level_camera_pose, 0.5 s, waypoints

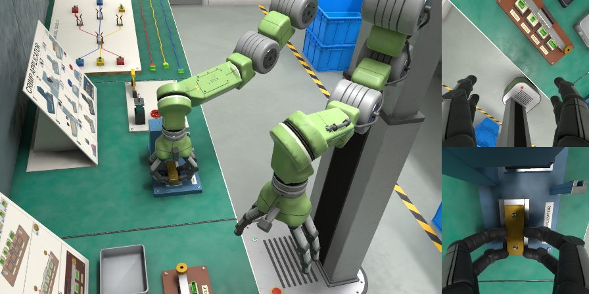R -73 851 917, -1 100 1, 98 0 20, 21, tips 18 -19 129, 18 18 129, -18 18 129, -18 -18 129. L 154 684 567, 0 100 0, -82 0 57, 126, tips 18 74 147, 18 -74 147, -18 -74 147, -18 74 147. Base. Camera 1681, 4 62 78, 100 -7 0
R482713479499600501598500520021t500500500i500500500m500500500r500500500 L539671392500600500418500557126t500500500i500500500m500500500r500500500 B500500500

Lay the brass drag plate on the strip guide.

R482714479500600500598500520021t500499500i500501500m500501500r500499500 B500501500
